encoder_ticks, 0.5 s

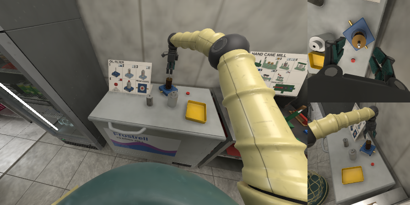R joints 113 -7 38 41 -33 -79 -55, 974 82 229, -1 -1 -100, 100 -8 -1, 78. Torso joints 666. Camera 129 20 657, 69 17 -70, 24 -97 0
3334,1969,2477,2515,1675,1149,1420,78,666

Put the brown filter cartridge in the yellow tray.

3305,1974,2480,2534,1652,1188,1432,75,665
